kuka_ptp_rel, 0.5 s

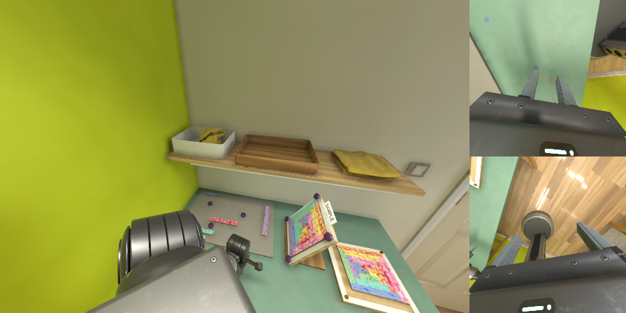R joints 120 41 -106 120 -82 21 167, 458 -279 454, 0 0 -100, 0 -100 0, 110. L joints -13 -6 28 117 6 -103 -96, 281 385 68, 1 -1 -100, -89 -46 0, 35. Torso joints 925. Base. Head 61 28. Camera 94 80 849, 43 77 -47, 87 -49 0

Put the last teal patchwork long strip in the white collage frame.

L: PTP_REL {A1 8.86, A2 5.17, A3 17.05, A4 -10.04, A5 2.96, A6 -0.81, A7 -12.76}
